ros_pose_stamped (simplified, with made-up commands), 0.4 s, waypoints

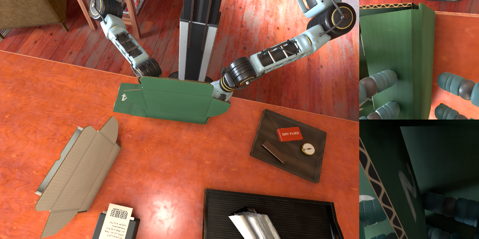R 460 -101 -4, 1 0 -100, -9 100 0, 0, tips 19 -6 108, 19 8 108, -19 7 107, -19 -8 106. L 437 124 61, 2 -31 -95, -8 95 -31, 36, tips 19 24 109, 19 -29 113, -19 -28 112, -19 24 109. Base. Camera 826 76 744, -38 -7 -92, -22 98 2
right_pose: {position: {x: 0.4597, y: -0.1007, z: -0.0043}, orientation: {x: -0.044, y: 0.999, z: 0.002, w: 0.007}}
right_gripper: {position: 0.0000}
right_thumb: {thumb_x: 0.0185, thumb_y: -0.0061, thumb_z: 0.1077}
right_index: {index_x: 0.0186, index_y: 0.0083, index_z: 0.1078}
right_middle: {middle_x: -0.0186, middle_y: 0.0065, middle_z: 0.1068}
right_ring: {ring_x: -0.0186, ring_y: -0.0077, ring_z: 0.1063}
left_pose: {position: {x: 0.4371, y: 0.1239, z: 0.0605}, orientation: {x: -0.042, y: 0.986, z: -0.159, w: 0.006}}
left_gripper: {position: 0.0364}
left_thumb: {thumb_x: 0.0186, thumb_y: 0.0240, thumb_z: 0.1090}
left_index: {index_x: 0.0186, index_y: -0.0286, index_z: 0.1127}
left_middle: {middle_x: -0.0186, middle_y: -0.0282, middle_z: 0.1123}
left_ring: {ring_x: -0.0186, ring_y: 0.0238, ring_z: 0.1088}
base: {forward: 0.0000, left: 0.0000, turn_left: 0.000}

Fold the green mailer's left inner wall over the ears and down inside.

right_pose: {position: {x: 0.4602, y: -0.1012, z: -0.0073}, orientation: {x: -0.044, y: 0.999, z: 0.002, w: 0.004}}
right_thumb: {thumb_x: 0.0185, thumb_y: -0.0018, thumb_z: 0.1048}
right_index: {index_x: 0.0186, index_y: 0.0011, index_z: 0.1030}
right_middle: {middle_x: -0.0186, middle_y: 0.0009, middle_z: 0.1041}
right_ring: {ring_x: -0.0186, ring_y: -0.0022, ring_z: 0.1037}
left_pose: {position: {x: 0.4371, y: 0.1239, z: 0.0593}, orientation: {x: -0.042, y: 0.987, z: -0.158, w: 0.005}}
left_gripper: {position: 0.0324}
left_thumb: {thumb_x: 0.0186, thumb_y: 0.0234, thumb_z: 0.1092}
left_index: {index_x: 0.0186, index_y: -0.0251, index_z: 0.1103}
left_middle: {middle_x: -0.0186, middle_y: -0.0236, middle_z: 0.1090}
left_ring: {ring_x: -0.0186, ring_y: 0.0243, ring_z: 0.1094}
base: {forward: 0.0000, left: 0.0001, turn_left: 0.000}
